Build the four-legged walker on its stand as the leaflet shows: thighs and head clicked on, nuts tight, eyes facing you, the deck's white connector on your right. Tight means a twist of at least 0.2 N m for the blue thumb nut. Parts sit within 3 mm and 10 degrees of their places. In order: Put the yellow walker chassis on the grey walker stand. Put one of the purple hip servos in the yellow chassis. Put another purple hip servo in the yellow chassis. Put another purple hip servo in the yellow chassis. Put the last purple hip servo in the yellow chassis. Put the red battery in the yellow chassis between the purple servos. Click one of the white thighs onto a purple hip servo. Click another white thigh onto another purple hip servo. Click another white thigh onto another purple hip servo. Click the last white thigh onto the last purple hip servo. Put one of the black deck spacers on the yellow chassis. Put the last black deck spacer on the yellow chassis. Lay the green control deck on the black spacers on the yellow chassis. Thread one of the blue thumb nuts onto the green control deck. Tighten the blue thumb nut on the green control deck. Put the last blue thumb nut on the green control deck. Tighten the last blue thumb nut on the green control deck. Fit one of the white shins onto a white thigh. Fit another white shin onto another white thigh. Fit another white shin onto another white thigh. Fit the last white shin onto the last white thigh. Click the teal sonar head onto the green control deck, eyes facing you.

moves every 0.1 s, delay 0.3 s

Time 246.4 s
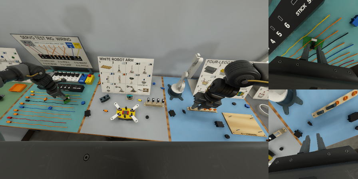C555 R598634309500600500595500468023e647541284 L357659342500600499555500416024e357556291 E500555

L500511500
hold
hold
L500500500500500500476
hold
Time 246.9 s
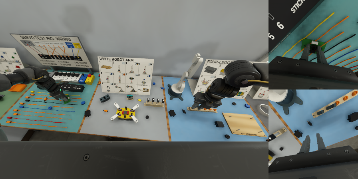C555 R598634309500600500595500468023e647541284 L356666342500600499555499416024e359560292 E500555

hold
hold
hold
hold
hold
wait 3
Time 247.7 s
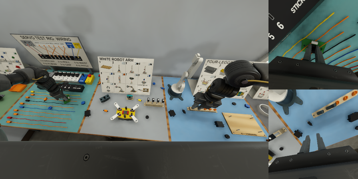C555 R598634309500600500595500468023e647541284 L356666342500600499555499416014e359560292 E500555

L500491500
L500479500e496484495
L502462499
L506451497
L519447494500503500500
L535452491500505499500
L550468486500508500500
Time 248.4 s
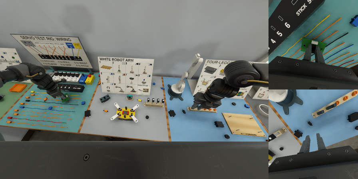C555 R598634309500600500595500468023e648541284 L357657341500600500555500416013e357556290 E500555

L560483484499509500500e501490502
L565495482499510500500e507494511
L567498483499510499500e512496518
L567500482499510499500e514497522
L567500482500509499500
